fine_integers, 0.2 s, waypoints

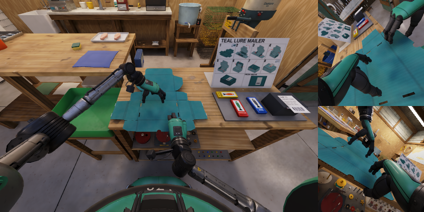R 377 -61 24, 53 -1 -85, 85 0 53, 52, tips 15 13 124, 24 81 125, 6 80 125, -10 40 67, -21 39 60. L 520 31 53, 0 0 -100, -8 100 0, 93, tips 15 7 124, 23 -101 125, 6 -102 125, -10 -40 66, -21 -39 60. Base. Head 0 46. Camera 116 -1 496, 64 0 -77, 0 -100 0
37746,-6114,2407,19037,19020,5379,5210,1484,1332,12419,2351,8053,12507,630,8032,12509,-979,4026,6659,-2140,3916,6005,52010,3125,5250,-1197,31380,-8,9324,1499,687,12396,2342,-10106,12499,629,-10168,12520,-977,-4014,6615,-2139,-3888,5955,0,0,0,-16,7978

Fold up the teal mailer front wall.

37834,-6014,2461,19146,19130,5228,5198,1490,1387,12437,2352,8032,12505,634,8002,12507,-986,4058,6653,-2074,3898,5945,50325,3928,2917,-649,31398,-9,9310,1511,708,12391,2337,-10100,12501,620,-10093,12601,-979,-4019,6629,-2118,-3887,5955,19,-14,-1,-15,7974
